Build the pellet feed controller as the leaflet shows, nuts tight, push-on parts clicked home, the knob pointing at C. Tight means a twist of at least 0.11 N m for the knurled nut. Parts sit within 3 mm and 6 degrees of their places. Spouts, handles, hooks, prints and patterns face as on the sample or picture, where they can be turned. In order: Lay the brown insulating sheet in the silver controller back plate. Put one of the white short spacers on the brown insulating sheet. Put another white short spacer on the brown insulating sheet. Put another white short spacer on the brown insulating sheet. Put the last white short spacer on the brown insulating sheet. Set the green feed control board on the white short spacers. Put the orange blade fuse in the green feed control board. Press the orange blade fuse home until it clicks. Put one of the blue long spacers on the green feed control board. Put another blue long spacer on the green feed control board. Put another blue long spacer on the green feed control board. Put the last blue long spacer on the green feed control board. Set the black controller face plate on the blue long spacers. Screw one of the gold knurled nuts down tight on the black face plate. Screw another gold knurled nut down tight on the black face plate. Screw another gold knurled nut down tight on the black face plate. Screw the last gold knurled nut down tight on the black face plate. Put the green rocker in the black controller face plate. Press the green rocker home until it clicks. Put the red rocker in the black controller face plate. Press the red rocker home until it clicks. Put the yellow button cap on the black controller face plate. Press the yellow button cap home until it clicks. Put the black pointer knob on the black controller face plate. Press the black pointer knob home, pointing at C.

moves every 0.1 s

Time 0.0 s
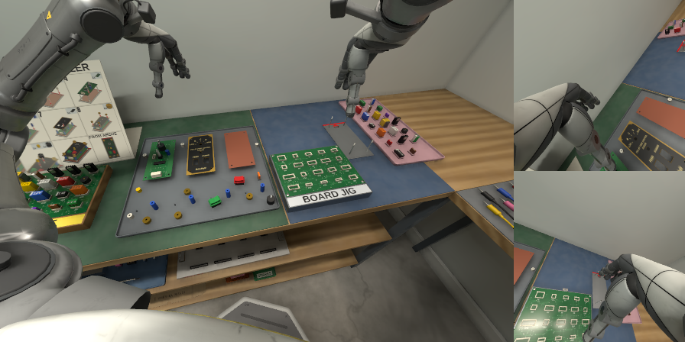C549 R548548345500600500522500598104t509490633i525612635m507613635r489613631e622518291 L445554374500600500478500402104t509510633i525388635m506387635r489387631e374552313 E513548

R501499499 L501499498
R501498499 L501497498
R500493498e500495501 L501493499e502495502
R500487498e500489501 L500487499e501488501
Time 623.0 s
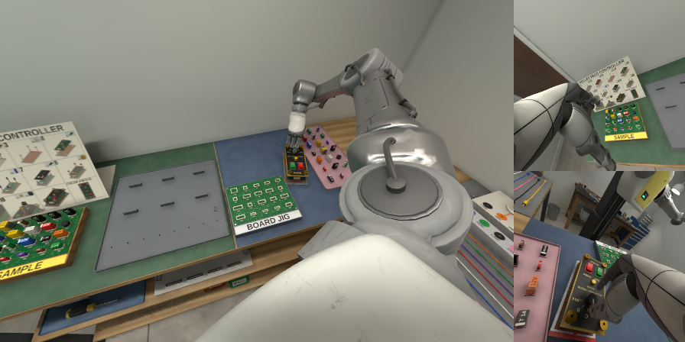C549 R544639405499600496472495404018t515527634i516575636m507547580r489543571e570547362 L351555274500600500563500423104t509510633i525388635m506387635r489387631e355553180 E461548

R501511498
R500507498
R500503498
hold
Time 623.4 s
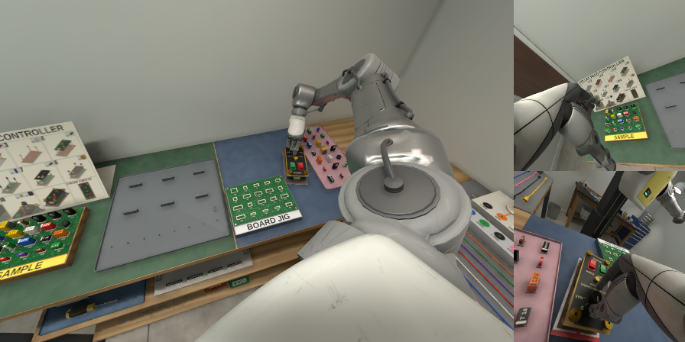C549 R544642405499600496472496404018t515527634i516575636m507547580r489543571e569550363 L351555274500600500563500423104t509510633i525388635m506387635r489387631e355553180 E461548

hold
Rt501503500i500497500
Rt501506500i500494500
hold
Rt501505500i500494500
Rt500499500i500494500
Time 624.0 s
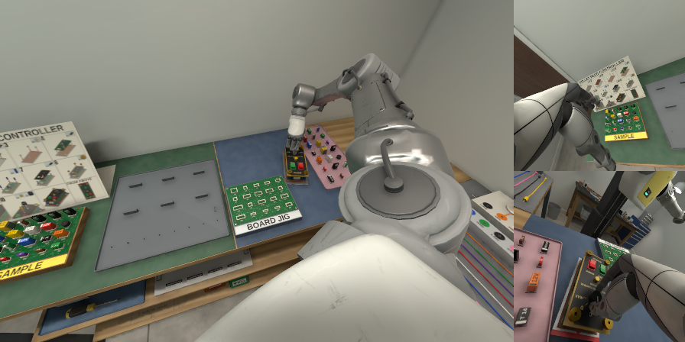C549 R544642405499600496472496404010t515531635i517569636m507547580r489543571e569550363 L351555274500600500563500423104t509510633i525388635m506387635r489387631e355553180 E461548

Rt500499500i501494500
Rt500504499i500496499
Rt501510498i501491497m500500498r500500498
Rt501516496i502487495m500500496r500500497
Rt501516496i502485495r500500497
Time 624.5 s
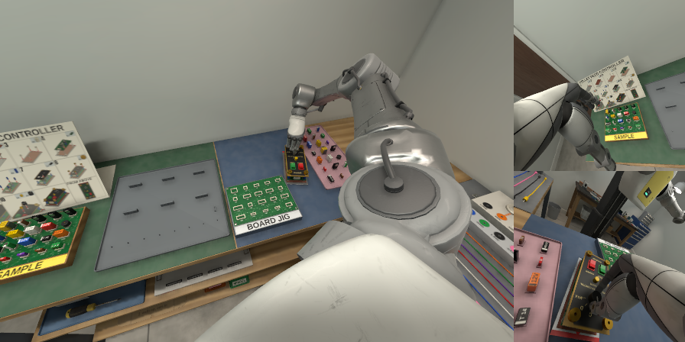C549 R544642405499600496472496404008t515532634i517566636m507547579r489543569e569550363 L351555274500600500563500423104t509510633i525388635m506387635r489387631e355553180 E461548

Rt501516496m500500497r500500497
Rt501515496m500500497r500500497
Rt501515496i503485495m500500497r500500497
Rt501515496m500500497r500500497
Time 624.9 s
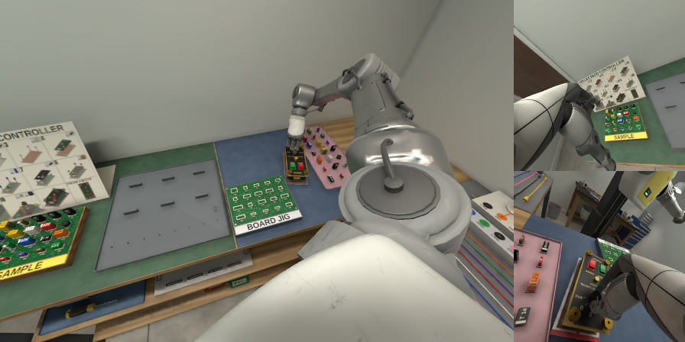C549 R544642405499600496472496404008t516533634i517566636m507547575r489543566e569550363 L351555274500600500563500423104t509510633i525388635m506387635r489387631e355553180 E461548

R501499499500501500500t501515496m500500497r500501497
R501499499500505500500t501515496m500500497r500501497
R501499498500509500500t501515496m500500497
R501499498500511500500t501515496m500500497r500501498
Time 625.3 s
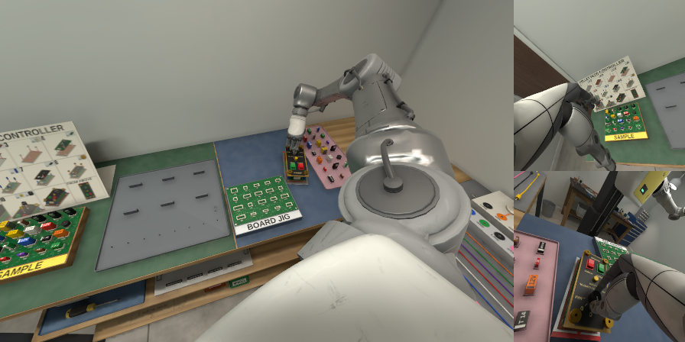C549 R544642405499600496465496406008t516533635i518566636m507547571r489544562e571550362 L351555274500600500563500423104t509510633i525388635m506387635r489387631e355553180 E461548

R501499499500511500500t501515496m500500497
R501499499500511500500t501515495m500501498r500501499
R501499498500511500500t501515495r500502499e504498499
R501499498500507500500t501515495m500501499
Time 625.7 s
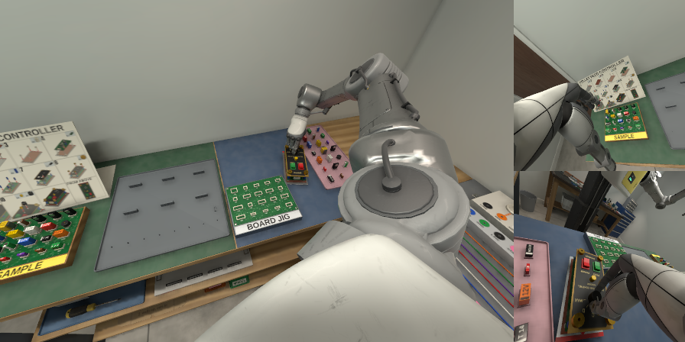C549 R544642405498600496451496413008t516532634i518566636m507548568r489546561e573549361 L351555274500600500563500423104t509510633i525388635m506387635r489387631e355553180 E461548

Rt501516496
Rt501516496
Rt501516496i501486495
R501499498500501500500t502516495
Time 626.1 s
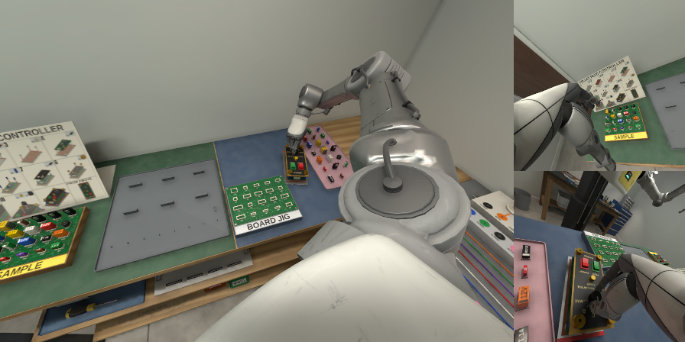C549 R544642405498600496449496414008t516532634i518566636m507549568r489547560e574548361 L351555274500600500563500423104t509510633i525388635m506387635r489387631e355553180 E461548

R501499498500504500500t501516495
R501499499500507500500t502516495
Rt502516495
R501499498501502500500t502516496
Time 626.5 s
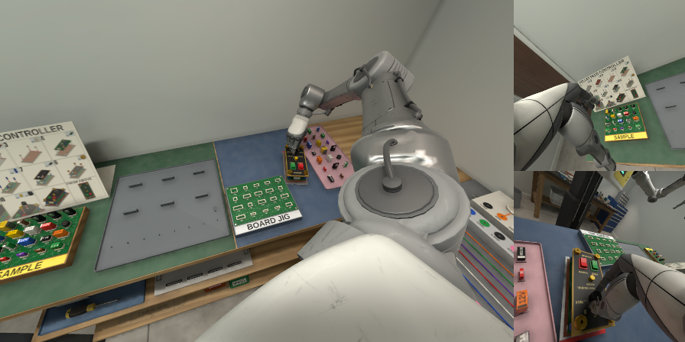C549 R544642405498600496444496417008t516533634i517566636m507549568r489547560e575548361 L351555274500600500563500423104t509510633i525388635m506387635r489387631e355553180 E461548

Rt501515496
Rt501515496
Rt501512497i502489497
Rt500504499i500496499
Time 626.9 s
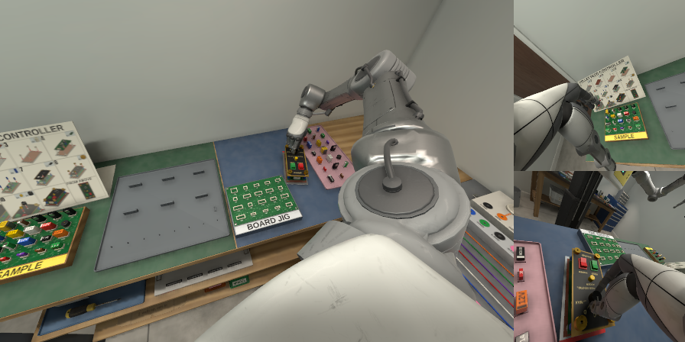C549 R544642405498600497444496417009t516532634i517566635m507549568r489547560e576548360 L351555274500600500563500423104t509510633i525388635m506387635r489387631e355553180 E461548

Rt500499500i500501500
hold
R500499499t500499500i500501500
hold
Rt500497500i500502500
Rt499494500i500508500m500499503r500499503
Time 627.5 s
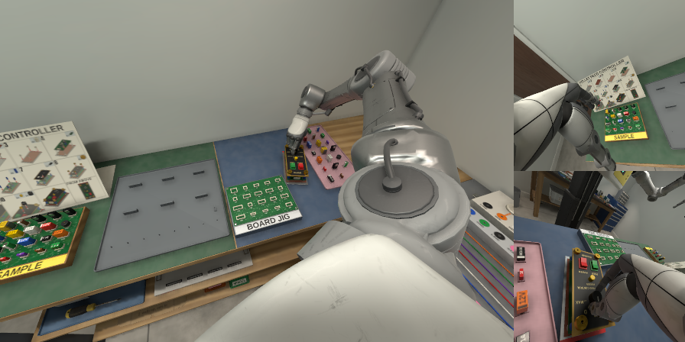C549 R544642405498600497444496418013t515529634i517569636m507549568r489547560e575548361 L351555274500600500563500423104t509510633i525388635m506387635r489387631e355553180 E461548

Ri500509499m500499505r500497506
Rt500497500i500506500m500499509r500497507
Ri500501500m499499508r500498507
Rm499500506r500499505
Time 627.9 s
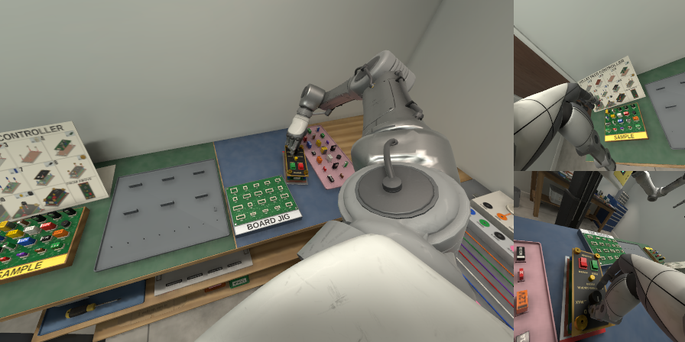C549 R544642405498600497444496418020t514525634i517576636m507547577r489544568e575548361 L351555274500600500563500423104t509510633i525388635m506387635r489387631e355553180 E461548

R500498498
R500494498m500500502r500500502
R500489498m500500502
R498484498
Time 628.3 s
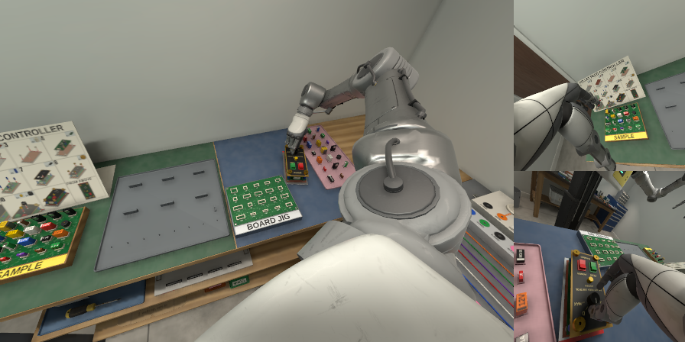C549 R544639405498600497444496417020t514525634i517576636m507547579r489543571e576546360 L351555274500600500563500423104t509510633i525388635m506387635r489387631e355553180 E461548

R494481498
R486481496
R482483495
R487489496
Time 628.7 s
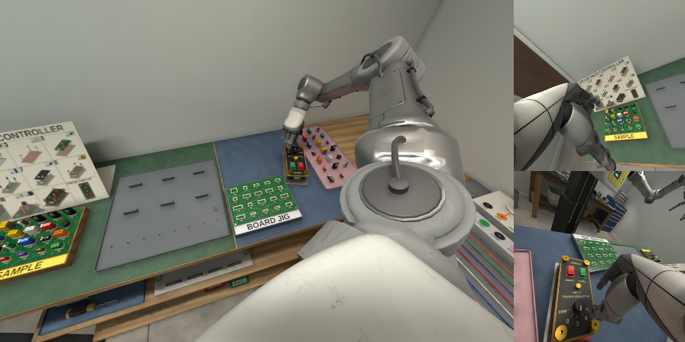C549 R538632404498600497444496417020t514525634i517576636m507547580r489543571e577541360 L351555274500600500563500423104t509510633i525388635m506387635r489387631e355553180 E461548

hold
hold
hold
hold
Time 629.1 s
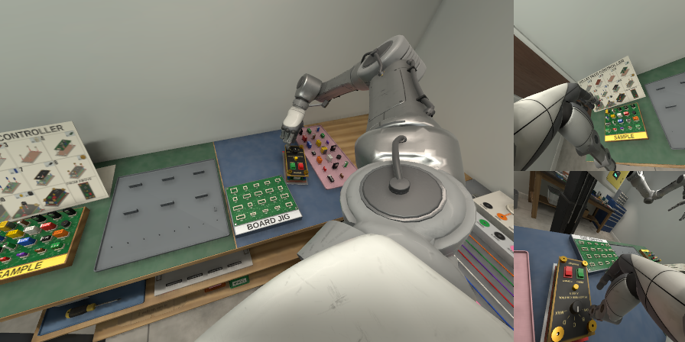C549 R538632404498600497444496418020t514525634i517576636m507547580r489543571e576541360 L351555274500600500563500423104t509510633i525388635m506387635r489387631e355553180 E461548

R509503500t500502500i499498500
R517508502t500505499i500495499
R516512502t500502500i499498500
R509514501500500501500
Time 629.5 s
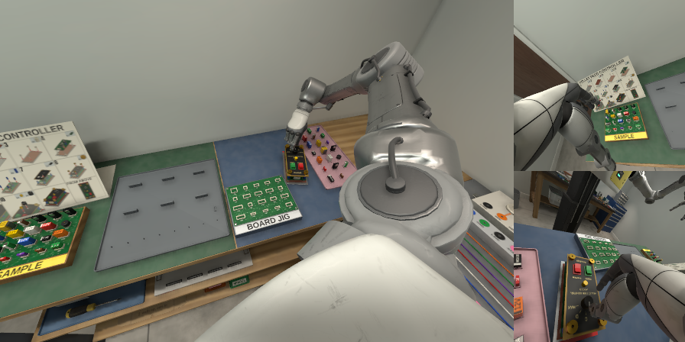C549 R543636405498600496444496418016t515528634i516573635m507547580r489543571e577544360 L351555274500600500563500423104t509510633i525388635m506387635r489387631e355553180 E461548

R504514500i500501500
R501512498
R500508498
R500505498
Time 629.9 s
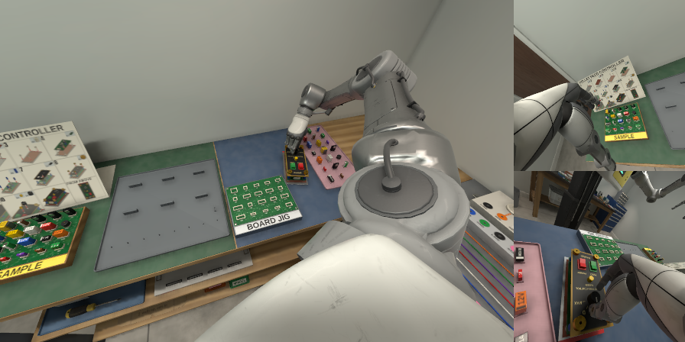C549 R544641405497600496444495418017t515527634i517574635m507547580r489543571e576548360 L351555274500600500563500423104t509510633i525388635m506387635r489387631e355553180 E461548

R500502498
R500500499
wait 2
Rt501503500i500499500
Rt501506500i500496500
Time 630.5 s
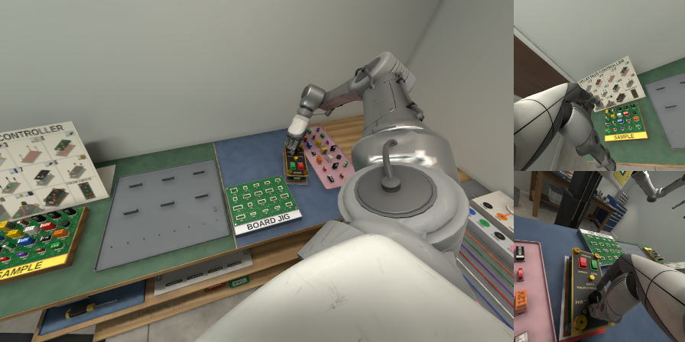C549 R544642405497600497444496418016t515528634i517574635m507547580r489543571e576548360 L351555274500600500563500423104t509510633i525388635m506387635r489387631e355553180 E461548

hold
Rt501505500i500496500
Rt500500499i500496500
R500499498i500496500
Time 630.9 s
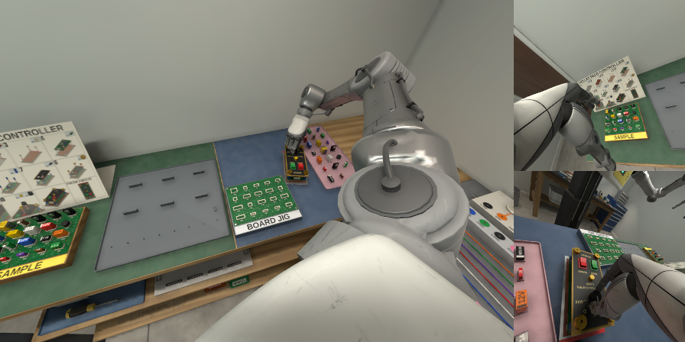C549 R544642405497600497444496418010t515532635i517570635m507547580r489543571e576548360 L351555274500600500563500423104t509510633i525388635m506387635r489387631e355553180 E461548

Ri500496500
Ri500495500
Rt500505499i500496499
Rt501510498i501492497m500500497r500500497
Rt501511498i501492497
Rt501511498i501491497m500500496r500500497
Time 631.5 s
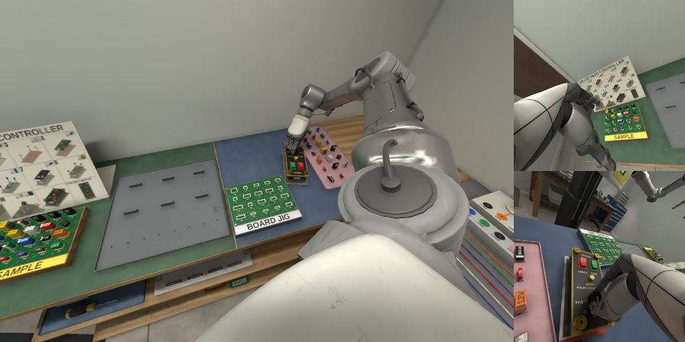C549 R544642405497600497444496418008t516532634i517566635m507547578r489543569e576548360 L351555274500600500563500423104t509510633i525388635m506387635r489387631e355553180 E461548

Rt501511497m500500497r500500497
Rt501511497i502490497m500500497r500500497
Rt501511497m500500497r500500497
R500498498500497500500t501511497i502489497m500500497r500501497
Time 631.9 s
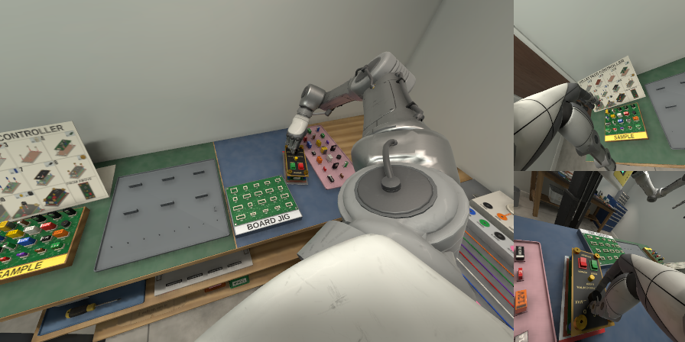C549 R544642405497600497444496418008t516533634i517566635m507547574r489543566e576548360 L351555274500600500563500423104t509510633i525388635m506387635r489387631e355553180 E461548

R500498498500493500500t500511497m500500497r500501497
R500498498500491500500t500512497m500500497r500501497
R500498498500491500500t501512497m500500497r500501497
R500499498500494499500t501512497i502488496m500500497
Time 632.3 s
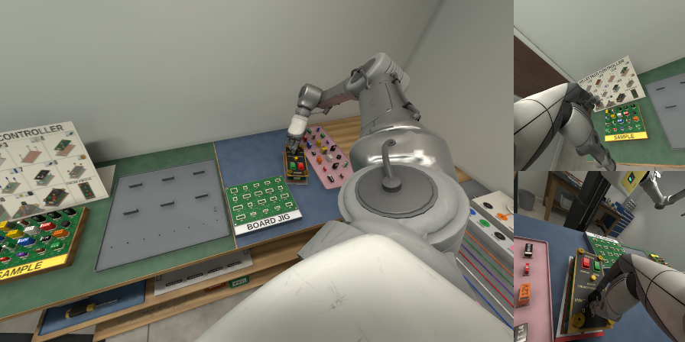C549 R544642405497600496454495411008t516533634i517566635m507548571r489545562e573549361 L351555274500600500563500423104t509510633i525388635m506387635r489387631e355553180 E461548

Rt501514496i502486495m500501497r500501499
Rt501513496r499502499
Rt501514496
Rt501514496i502487496
Rt501514496
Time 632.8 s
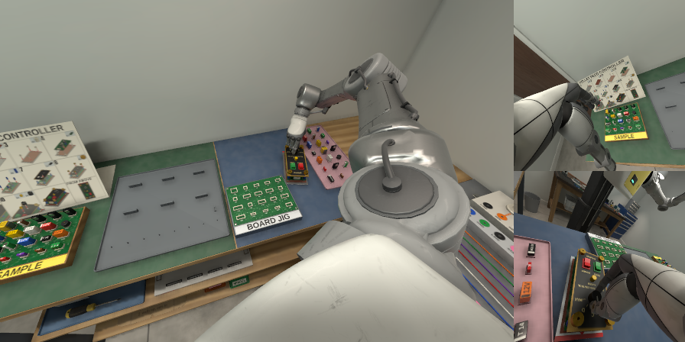C549 R544642405498600496455496411008t516533634i517566635m507549568r488547560e573549362 L351555274500600500563500423104t509510633i525388635m506387635r489387631e355553180 E461548

R501498498500498500500t500514496
R501498498500495500500t500514496
R500499498500494500500t500514496
Rt500513496
